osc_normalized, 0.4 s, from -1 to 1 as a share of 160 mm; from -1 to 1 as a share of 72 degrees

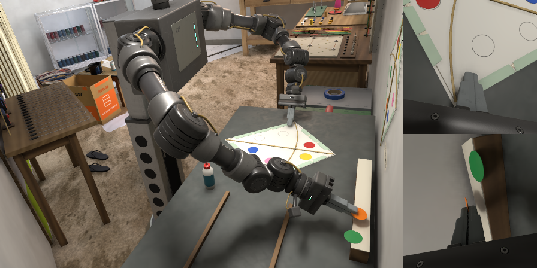R 717 -402 76, 92 -6 -38, -38 3 -93, 0. L 488 141 16, -4 -58 -82, -100 6 0, 0. Base. Camera 651 -1077 713, -38 78 -50, 92 36 -14

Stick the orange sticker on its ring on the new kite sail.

[-0.144, 0.069, 0.125, 0.008, 0.118, 0.000, 0.99, 0.000, 0.000, 0.000, 0.000, 0.000, 0.000, 1.00, 0.000, 0.000, 0.000]
